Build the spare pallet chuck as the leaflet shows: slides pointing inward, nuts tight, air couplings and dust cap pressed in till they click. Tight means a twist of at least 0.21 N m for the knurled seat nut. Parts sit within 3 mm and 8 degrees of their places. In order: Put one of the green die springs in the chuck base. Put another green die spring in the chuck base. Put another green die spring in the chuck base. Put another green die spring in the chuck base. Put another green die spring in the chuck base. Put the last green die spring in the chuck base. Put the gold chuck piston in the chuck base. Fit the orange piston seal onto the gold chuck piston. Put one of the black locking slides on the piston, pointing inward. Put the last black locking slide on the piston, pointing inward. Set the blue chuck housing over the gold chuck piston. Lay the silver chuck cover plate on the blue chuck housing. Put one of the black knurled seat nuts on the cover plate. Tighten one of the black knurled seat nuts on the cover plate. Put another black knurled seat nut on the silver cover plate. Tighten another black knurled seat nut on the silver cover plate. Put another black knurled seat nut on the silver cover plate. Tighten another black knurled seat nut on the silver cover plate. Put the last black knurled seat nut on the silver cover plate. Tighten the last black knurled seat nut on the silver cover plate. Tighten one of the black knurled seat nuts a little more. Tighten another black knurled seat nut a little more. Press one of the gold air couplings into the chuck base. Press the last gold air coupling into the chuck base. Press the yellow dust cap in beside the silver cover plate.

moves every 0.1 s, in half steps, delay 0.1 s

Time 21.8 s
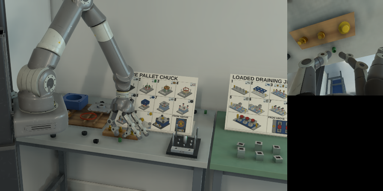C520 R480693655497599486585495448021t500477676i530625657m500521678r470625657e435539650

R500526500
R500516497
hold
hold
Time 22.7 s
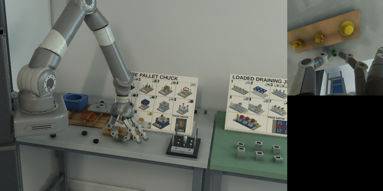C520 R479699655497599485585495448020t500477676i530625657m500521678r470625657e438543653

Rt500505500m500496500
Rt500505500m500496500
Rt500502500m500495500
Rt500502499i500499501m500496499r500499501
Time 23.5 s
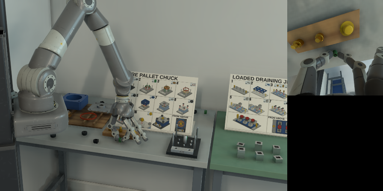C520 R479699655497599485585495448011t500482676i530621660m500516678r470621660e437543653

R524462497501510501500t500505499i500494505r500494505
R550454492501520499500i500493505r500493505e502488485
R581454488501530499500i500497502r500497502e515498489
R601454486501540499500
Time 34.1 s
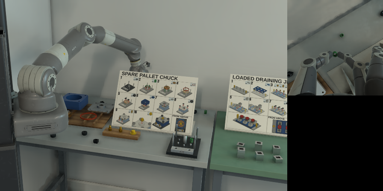C520 R506676763523597509570491429012t500481676i530615665m500516678r470612667e433582680

R541388479489480499500
R542388475490484501500i500498502m500493498
R543394467493492501500t500505498i500499500r500499500
R543402455494500500500m500492497r500499501
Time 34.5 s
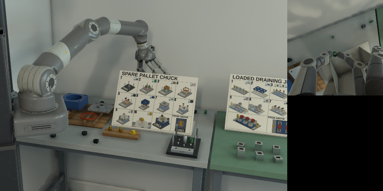C520 R515651758523597505579485441011t500481676i530615665m500516678r470611668e440578676

R541410438496512501500i500499500r500498501
R540420423499522501500i500495503r500497502
R541438408501532501500i500492505r500499500
R539456397501542501500r500498501
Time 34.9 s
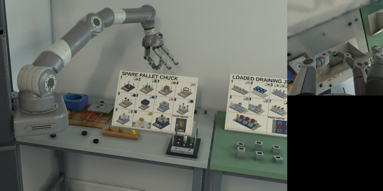C520 R524631745522597501574484435011t500481676i530613666m500516678r470609669e443568670

R540478390503546500500
R538498387504546499500r500497502
R533518391504546499500
R530530399501542499500e487476485
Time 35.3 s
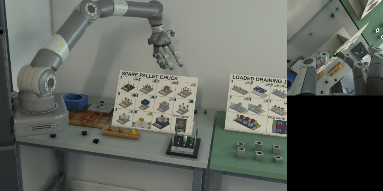C520 R531626725522598498553486416011t500481676i530606670m500516678r470608670e439554662

R530546402501542499500e490486492
R530556402503542497500
R531562401503540497500
R531566404503540497500
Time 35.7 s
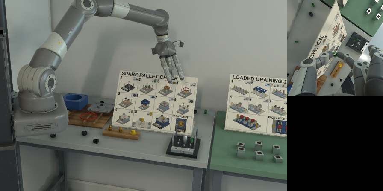C520 R538635699521598493519489402011t500481676i530606670m500516678r470606671e438549659

R531574409503538497500
R527578413502538496500
R524582416503536494500
R521586419503536494500
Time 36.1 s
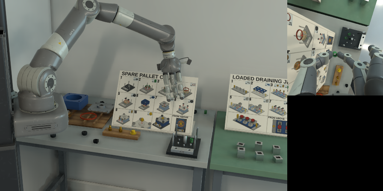C520 R544649681520597490493492401011t500481676i530606670m500516678r470605671e441551659

R519590423502536496500
R513592428502534496500
R508584441500528494500
R506574454500522494500
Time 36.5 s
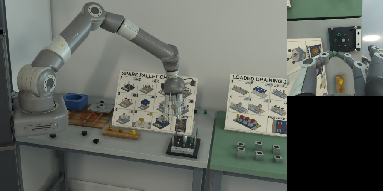C520 R548672662520597486462494408011t500481676i530606670m500516678r470605671e448559662

R503568470500514497500
R501562486
R500546494500502500500
R500532497
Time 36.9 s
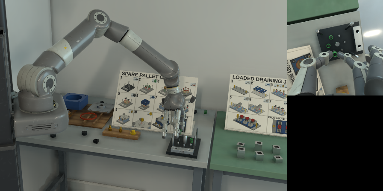C520 R549687655520597484452495412011t500481676i530606670m500516678r470605671e452567664

R500516500t500504499m500494498
Ri500502499r500502498
Ri500503498r500503498
Ri500503498r500504497
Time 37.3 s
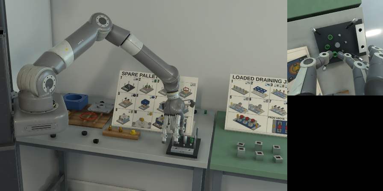C520 R549691654520597483451495413011t500481676i530606670m500516678r470605671e454569664

R501500501
R500506503500500497500
R498514504
R498516504
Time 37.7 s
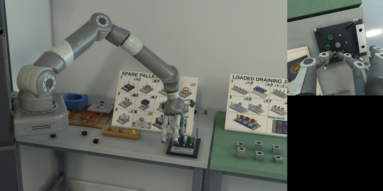C520 R549692655521596483451495413011t500481676i530609669m500516678r470609668e453570665

R501514501
R500510500
R500504500501498499500
hold
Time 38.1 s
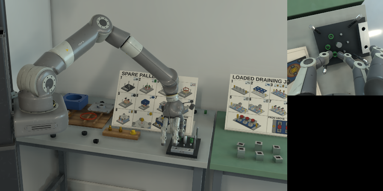C520 R549695655521596483451496413011t500481676i530609668m500516678r470609668e454572665

R499500499500500500500
Rt500503499i500501500m500496499r500501500
Rt500501500m500499500r500501500
R500500500t500499500i500499500m500501500r500499500
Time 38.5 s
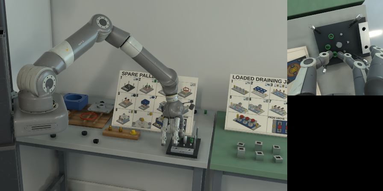C520 R549695655522596484452496412011t500481676i530609668m500516678r470609668e454571665

Rt500498500i500499500m500502500r500499500
Rt500496500m500503500
Rt500495500m500504500
hold
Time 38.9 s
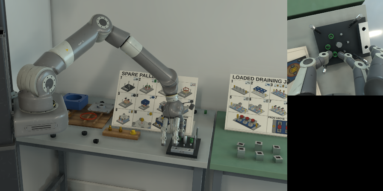C520 R549695655522596484452496412015t500480676i530609669m500518679r470609668e454571665

Rt500496500
hold
hold
R500498500
R500488500
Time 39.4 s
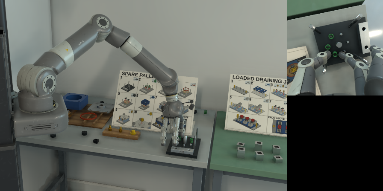C520 R549695655522596484452496412023t500475676i530609668m500521679r470609668e454571665

R500474500t500501500i500504497r500504497
R500456500i500509494r500509494
R500442500t500502500i500510493r500510493
R501430499i500509494m500500499r500508494
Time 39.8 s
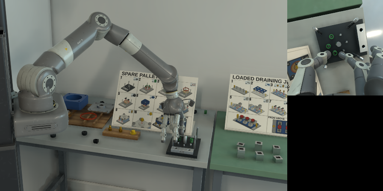C520 R549689655522596484452496412023t500475676i530612666m500521679r470613666e452568665

R501418499i500507494r500507494
R500398500i500505496
R500382500i500503497r500504497
R500374500
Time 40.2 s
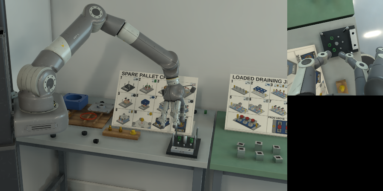C520 R549671655522596484452497412021t500477676i530622659m500521678r470622658e447558662

R500374500i500501499
R501374499
R503376500
R500386500
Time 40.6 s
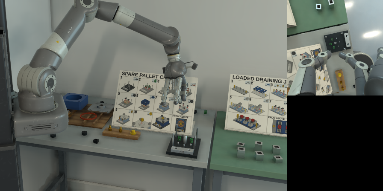C520 R549643655522596484452497412021t500477676i530625657m500521678r470625657e440547656

R500404500
R500432500
R501460501
R503482500
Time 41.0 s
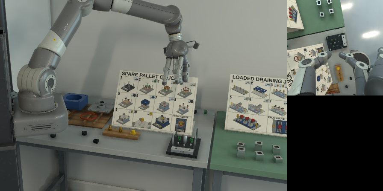C520 R549622655522596484452497412021t500477676i530625657m500521678r470625657e437541651

hold
R500500500
hold
hold
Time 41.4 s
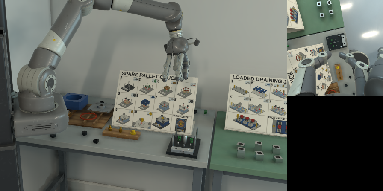C520 R549620655522596484452496412021t500477676i530625657m500521678r470625657e438541651

B502500495
B507500486
B512500475
R504502496 B517499465
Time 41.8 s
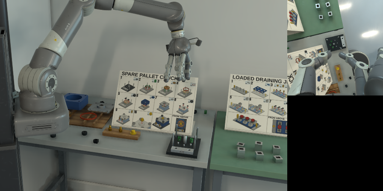C520 R553620651521596483449496414021t500477676i530625657m500521678r470625657e440541650

B521499455
B525499448
B528499441
R501500499 B531498434
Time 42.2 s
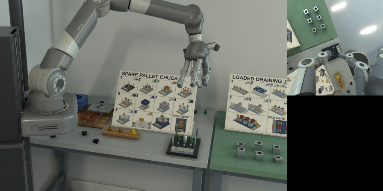C520 R570620629519596480438496422021t500477676i530625657m500521678r470625657e456541645

B534498428
B536497425
B537497422
R500500497 B538497422
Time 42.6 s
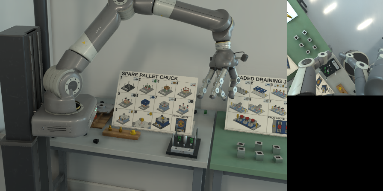C520 R587620596514596477424496436021t500477676i530625657m500521678r470625657e481541632

B538497423
B537497423
R499500499 B535497427
B533498432
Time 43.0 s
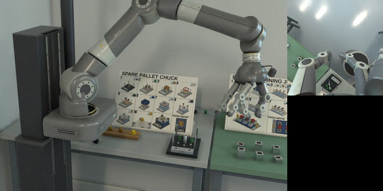C520 R600620545508596474409496458021t500477676i530625657m500521678r470625657e506541612

B531498437
B528498442
B524499449
R499498501 B520499459
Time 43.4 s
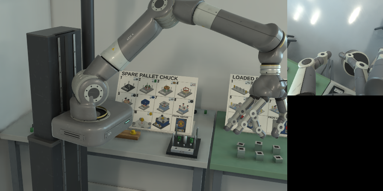C520 R601620513503596473403496474021t500477676i530625657m500521678r470625657e521541591

R500498506 B516499467
B511499477
B506499488
R498498504
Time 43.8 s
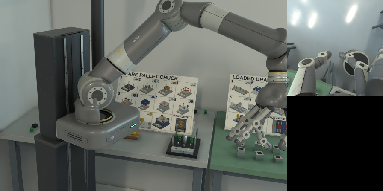C520 R600620492500596473401496485021t500477676i530625657m500521678r470625657e528541579

B500500504
B499500511
B499500518
B500500524
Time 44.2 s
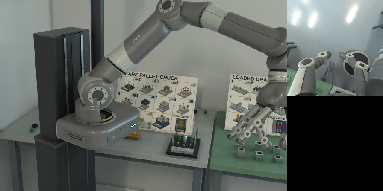C520 R601620496501596473402496483021t500477676i530625657m500521678r470625657e528541580

R501498501 B500500530
R501500501 B500500536
R500500503 B500500541
B500500547
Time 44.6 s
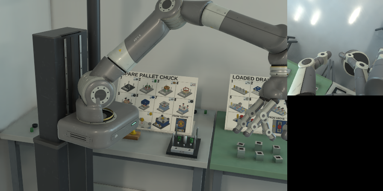C520 R609620511504596473404496473021t500477676i530625657m500521678r470625657e528541587

R501500501 B500500553
B500500557
B500500561
B501499565
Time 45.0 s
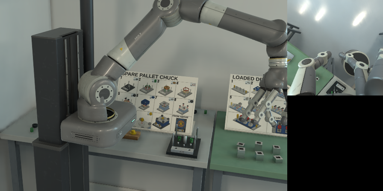C520 R618620539508596474409496458021t500477676i530625657m500521678r470625657e526541599

B501499570
B500499574
R499498501 B500499576
R499498501 B500499578
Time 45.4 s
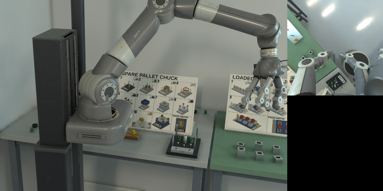C520 R623620577513596477421496439021t500477676i530625657m500521678r470625657e520541615

B500499581
B501499582
B501499583
B500499585
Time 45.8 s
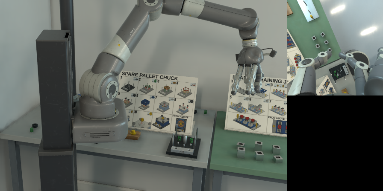C520 R618620620519596480438496422021t500477676i530625657m500521678r470625657e509541631

B500499584
B501499583
B501499583
R500500500 B501499582
